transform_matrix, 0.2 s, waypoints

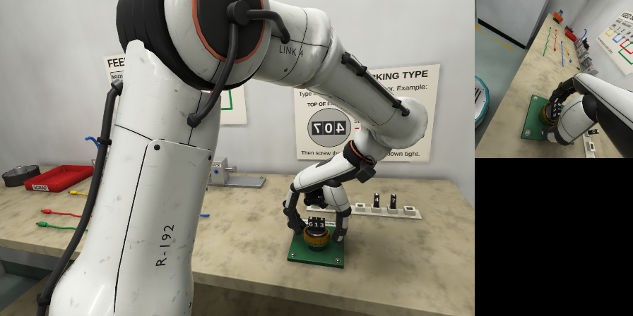R 509 -207 935, 4 0 -100, 44 90 1, 66, tips 21 23 177, 34 110 178, 9 110 178, -14 57 94, -31 55 85. Base. Camera -80 -171 1331, 92 20 -33, 18 -98 -11
matrix: -0.898 0.438 0.037 0.509 0.438 0.899 -0.003 -0.207 -0.034 0.013 -0.999 0.935; gripper: 0.066; thumb: 0.021 0.023 0.177; index: 0.034 0.110 0.178; middle: 0.009 0.110 0.178; ring: -0.014 0.057 0.094; little: -0.031 0.055 0.085
base: 0.000 0.000 0.000

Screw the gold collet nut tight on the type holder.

matrix: -0.971 0.240 0.014 0.508 0.240 0.971 0.008 -0.207 -0.011 0.011 -1.000 0.933; gripper: 0.058; thumb: 0.021 0.028 0.177; index: 0.034 0.105 0.178; middle: 0.009 0.106 0.178; little: -0.030 0.055 0.085
